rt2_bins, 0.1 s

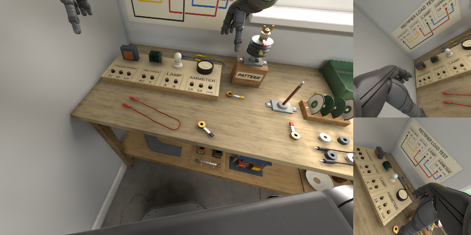R 521 -224 280, 0 0 -100, 100 0 0, 81, tips 13 -10 103, 18 89 104, 3 90 105, -11 90 102, -24 88 86. L 523 145 349, 0 0 -100, -100 0 0, 81, tips 13 10 103, 18 -89 104, 3 -90 105, -11 -90 102, -24 -88 86. Base. Camera 125 -10 484, 58 -9 -81, -15 -99 0

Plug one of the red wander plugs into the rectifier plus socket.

0 128 128 128 128 128 128 0 128 128 128 128 128 128 128 128 128 128 128 128 128 128 128 128 128 128 128 128 128 0 128 128 128 128 128 128 128 128 128 128 128 128 128 128 128 118 130 136
